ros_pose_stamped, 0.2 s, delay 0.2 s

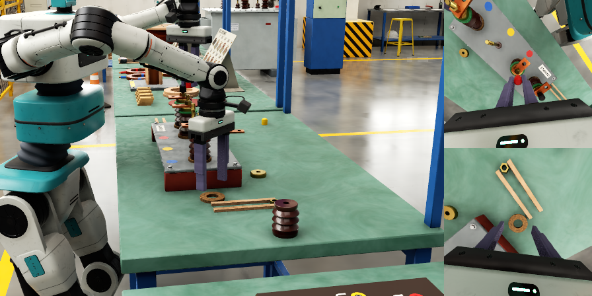R 516 -207 49, 0 0 -100, -42 -91 0, 77. L 380 156 224, 0 0 -100, -97 26 0, 21. Base. Camera 761 -1531 532, -16 95 -28, 99 17 0
right_pose: {position: {x: 0.5163, y: -0.2070, z: 0.0489}, orientation: {x: -0.976, y: 0.217, z: 0.001, w: 0.002}}
right_gripper: {position: 0.0774}
left_pose: {position: {x: 0.3804, y: 0.1563, z: 0.2241}, orientation: {x: -0.609, y: 0.793, z: 0.001, w: 0.000}}
left_gripper: {position: 0.0211}
base: {forward: 0.0000, left: 0.0000, turn_left: 0.000}

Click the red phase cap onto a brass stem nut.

right_pose: {position: {x: 0.5163, y: -0.2070, z: 0.0491}, orientation: {x: -0.976, y: 0.217, z: 0.001, w: 0.002}}
left_pose: {position: {x: 0.3786, y: 0.1497, z: 0.2202}, orientation: {x: -0.609, y: 0.793, z: 0.002, w: 0.000}}
left_gripper: {position: 0.0003}
base: {forward: -0.0002, left: 0.0000, turn_left: 0.000}
